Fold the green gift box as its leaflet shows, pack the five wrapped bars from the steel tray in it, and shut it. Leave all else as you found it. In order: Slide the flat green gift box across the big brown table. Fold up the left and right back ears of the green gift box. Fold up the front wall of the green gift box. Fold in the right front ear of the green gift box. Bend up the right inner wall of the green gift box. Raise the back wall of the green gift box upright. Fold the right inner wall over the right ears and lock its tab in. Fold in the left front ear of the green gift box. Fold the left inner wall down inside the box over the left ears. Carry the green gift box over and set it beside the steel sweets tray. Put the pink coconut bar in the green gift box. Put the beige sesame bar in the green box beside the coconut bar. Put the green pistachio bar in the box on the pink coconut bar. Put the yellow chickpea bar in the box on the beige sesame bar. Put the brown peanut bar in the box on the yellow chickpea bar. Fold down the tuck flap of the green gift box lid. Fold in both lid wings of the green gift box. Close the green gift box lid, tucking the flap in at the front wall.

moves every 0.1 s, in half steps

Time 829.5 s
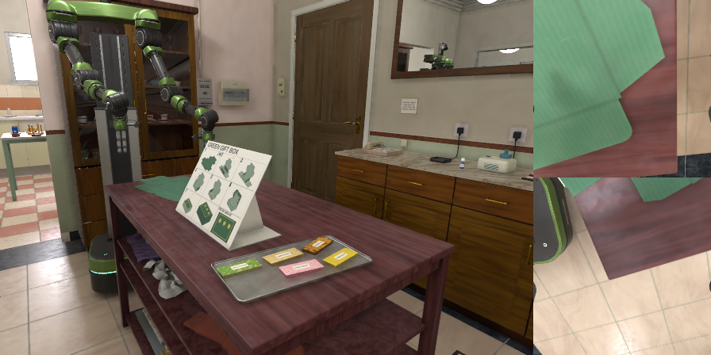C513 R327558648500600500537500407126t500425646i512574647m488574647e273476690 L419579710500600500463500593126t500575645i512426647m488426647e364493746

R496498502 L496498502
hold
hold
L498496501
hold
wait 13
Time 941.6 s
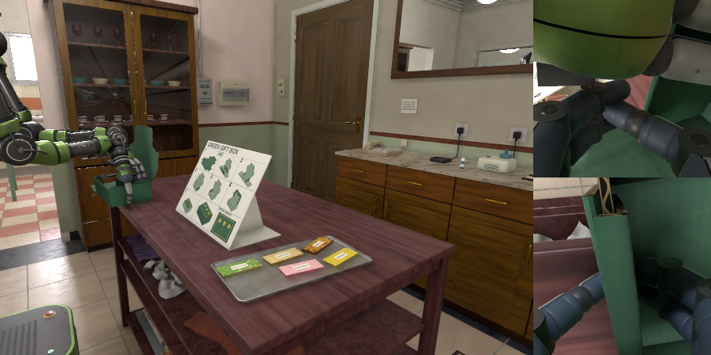C513 R359599574500599510441492580014t500484645i512514646m488515647e298538512 L370579583568547443466589531000t500495638i512497647m488496647e254536594

hold
Lt500510505i500498501
Lt500511504
hold
L499500498i500497501m500499501
Rt500504500i500496500m500495500 Lm500498501
hold
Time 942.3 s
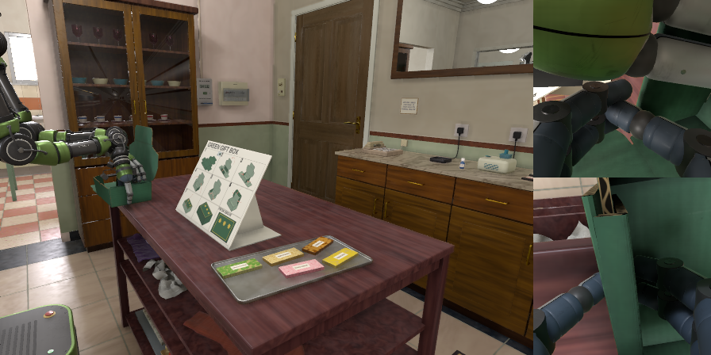C513 R359599574500599510441492580013t500485645i512514646m488514647e298538512 L370580583568547443466589531000t500497637i512498647m488498647e253536594

Rt500504500i500496500m500494500
Rt500499500i500496500m500499499
Rt500499500i500495500 Lm500497501
Rt500501500i500501500m500498499
Rt500506498i500498499m500495499 Lt500510504
Rt500510496i500496497m500492498
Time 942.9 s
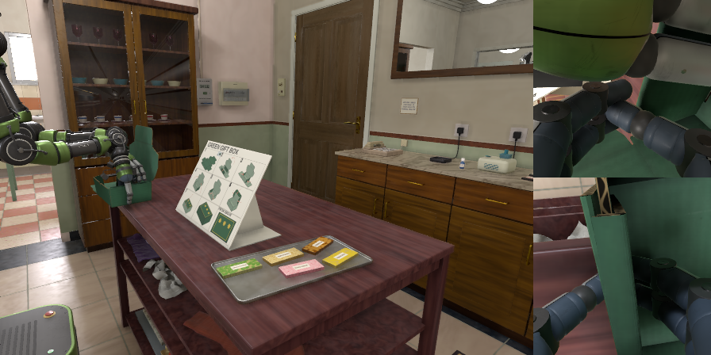C513 R359599574500599510441492580006t500487645i512510646m488510647e298538512 L370580583568547443466589531000t500498636i512499647m488498647e253536594

Rt500512495i500492497m500491497 Li500495502
Li500495502
Rt500510496
R498498501m500491496
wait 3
R495492498508496503500t500507497i500495498m500494498
R492488497516494506500t500502499i500499499m500498499 Lm500496502
R492482497521490508500t500499500i500501500m500501500
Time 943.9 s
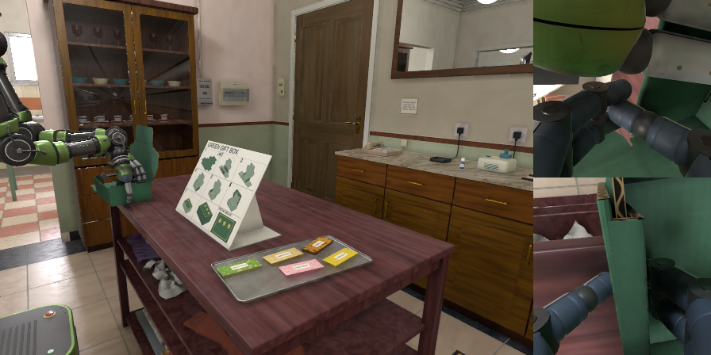C513 R359599574498599514440488579005t500487645i512510646m488510647e297538510 L370580583568546443466589531000t500499637i512498647m488498647e253536594

R495482498521490508500t500498500i500502500m500502500
R497486497t500497500i500503500m500503500 Lm500496501
R497492499508496503500t500496500i500505500m500505500
Rt500489500i500512500m500511500
Rt500488500i500512499
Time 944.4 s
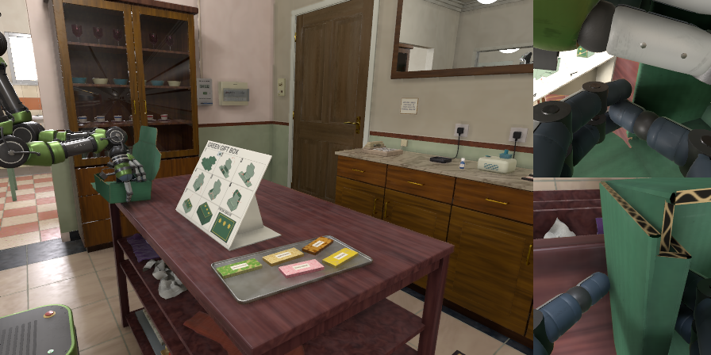C513 R358596574493597524437478574019t500481645i512517647m488516647e295539507 L370580583568547443466589531000t500500637i512498647m488498647e253536594

Rt500489500i500511499
Ri500505500
Ri500499500
Rt500504499i500498500m500496499
Rt500514497i500491498m500489497
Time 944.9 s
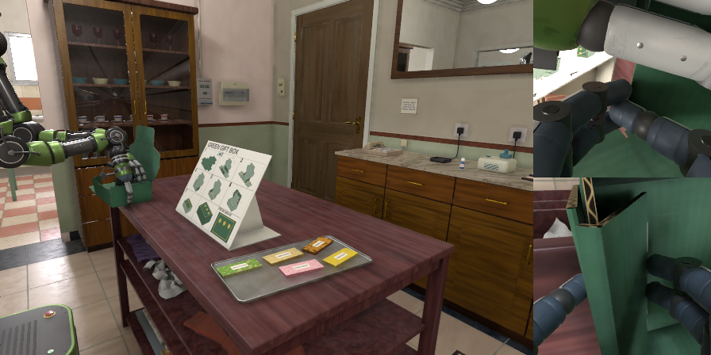C513 R358596574493597524437478574038t500470645i512525646m488524647e295539507 L370580583568547443466589531000t500500637i512498647m488498647e253536594

Rt500524492i500484495m500481494 Li500496501
Rt500525490i500482494m500479492
Rt500514495i500488496m500485494
Rt500508499i500492499m500489497
R497500499502500499500i500491498m500488496
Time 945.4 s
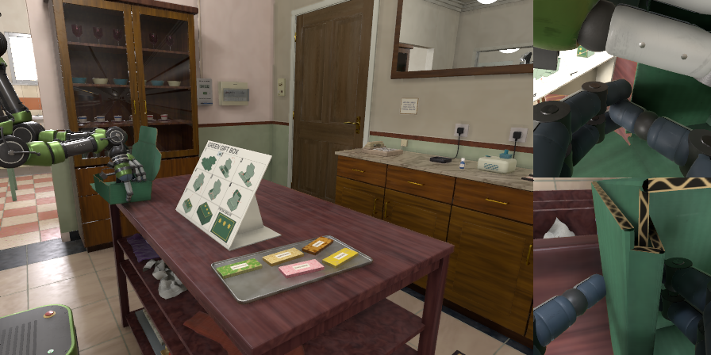C513 R358596574493597523437478574020t500481643i512518645m488517645e295539507 L370580583568547443466589531000t500500637i512498647m488498647e253536594

R498506494510500502500t500517494i500485495m500482493 Lt500507504m500497501
R498512490520498506500t500521491i500482493m500479491
R502510488527498512500t500523490i500481493m500478491 Li500497501
R504506489529496516500t500521491i500481492m500478490
R505500491528496519500i500481492
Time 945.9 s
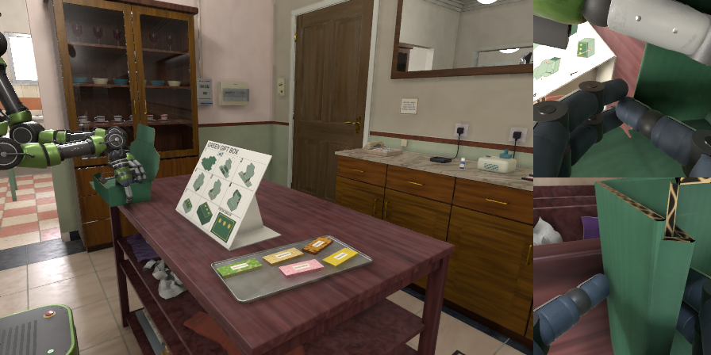C513 R358598573488593536437465570015t500484642i512517645m488515646e293539503 L370580583568547443466589531000t500505640i512495648m488496647e253536594

R505500491523496518500t500519492m500477490 Lt500497500i500503499m500503499
R504500494517498514500 Lt500492498i500507497m500507497
R502500495510498509500 Lt500491498i500507496m500507496
R501500497503500501500 Lt500495500i500504498m500504498
R501500497497500497500 Lt500502502i500499500m500499500
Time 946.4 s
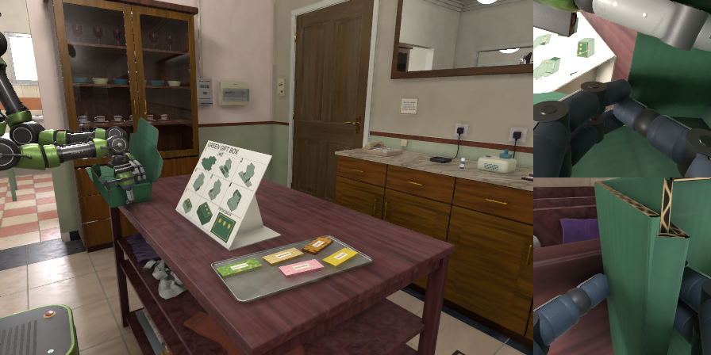C513 R359598572479586546440452564015t500484642i512516645m488515646e293539502 L370580583568547443466589531000t500502641i512497647m488497647e253536594

R499498498492502492500
R499498498490502491500 Lt500502501
R497498499491502493500
hold
Lt500500501
